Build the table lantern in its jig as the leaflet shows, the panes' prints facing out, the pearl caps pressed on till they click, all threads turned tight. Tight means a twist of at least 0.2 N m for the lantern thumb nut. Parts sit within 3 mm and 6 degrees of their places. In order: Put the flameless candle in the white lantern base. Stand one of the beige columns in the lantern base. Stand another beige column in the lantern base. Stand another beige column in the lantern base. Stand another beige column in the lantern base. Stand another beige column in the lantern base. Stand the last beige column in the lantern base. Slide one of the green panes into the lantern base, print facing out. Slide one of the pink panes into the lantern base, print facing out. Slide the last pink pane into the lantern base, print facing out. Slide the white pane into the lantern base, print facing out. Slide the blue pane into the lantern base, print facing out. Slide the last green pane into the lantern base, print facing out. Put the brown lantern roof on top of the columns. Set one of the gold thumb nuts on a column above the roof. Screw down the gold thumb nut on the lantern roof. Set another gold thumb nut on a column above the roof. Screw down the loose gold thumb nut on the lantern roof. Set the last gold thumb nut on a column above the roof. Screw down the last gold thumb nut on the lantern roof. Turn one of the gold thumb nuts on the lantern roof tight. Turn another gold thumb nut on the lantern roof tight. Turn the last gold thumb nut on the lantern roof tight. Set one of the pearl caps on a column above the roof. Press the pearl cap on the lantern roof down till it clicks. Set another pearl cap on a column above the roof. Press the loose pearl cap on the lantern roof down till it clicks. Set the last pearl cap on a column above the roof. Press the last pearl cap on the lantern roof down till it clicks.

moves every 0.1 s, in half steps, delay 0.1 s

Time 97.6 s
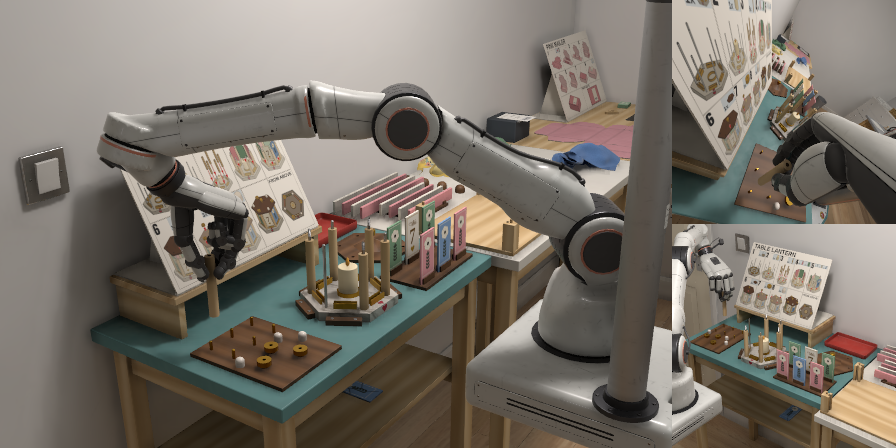C521 R444634568499600501574500567007t521551676i534582678m509575678r486559581l470559576e526567541

R583452554500508498500
R586456556500508498500
R589458554500510498500
R589458554500510498500
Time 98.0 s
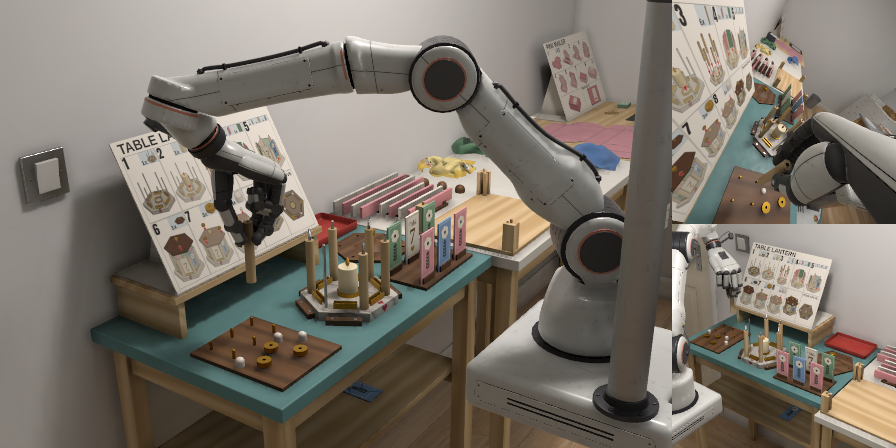C521 R463623581499600500578501562007t521551676i534582678m509575678r486559581l470559576e544547547

R586458556502508496500
R586460556502508496500
R587460554500510496500
R581464550500508496500
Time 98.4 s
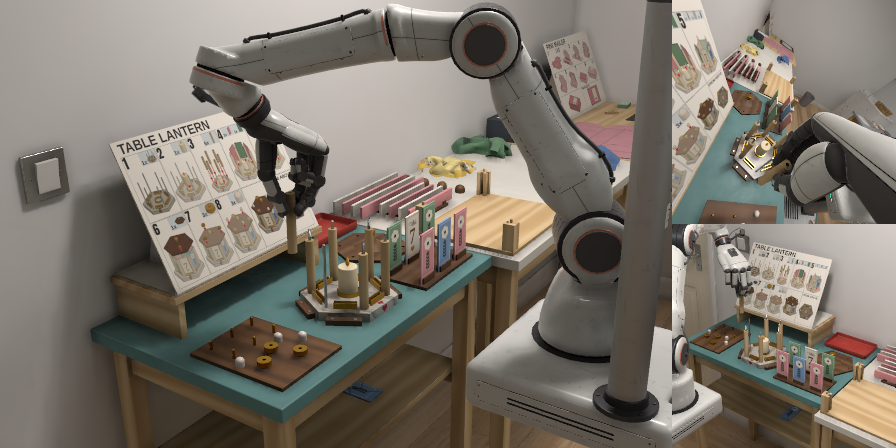C521 R481614592499600500582501557007t521551676i534582678m509575678r486559581l470559576e559538550

R562484538502506498500
R538506525502504498500
R517510511
R508504505
